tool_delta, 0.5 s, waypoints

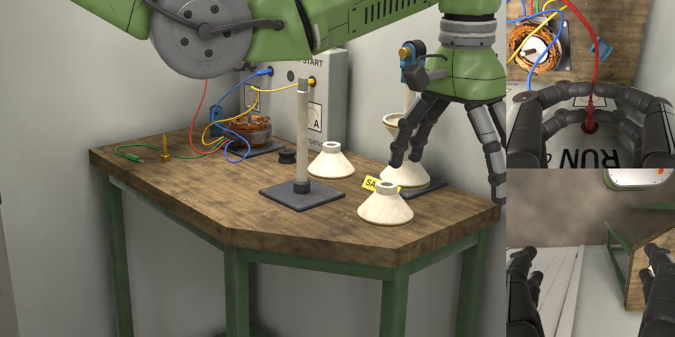R 234 276 742, 0 100 0, -60 0 80, 126, tips 18 -74 147, 18 74 147, -18 74 147, -18 -74 147. L -41 308 1477, 1 100 1, -60 0 80, 0, tips 18 10 129, 18 -6 128, -18 -11 129, -18 11 129. Base. Camera 451, 0 34 94, 100 1 0

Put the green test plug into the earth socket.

R500500501500500500500 L500500499500500499524t500511502i500486502m500492501r500508502 B500500500
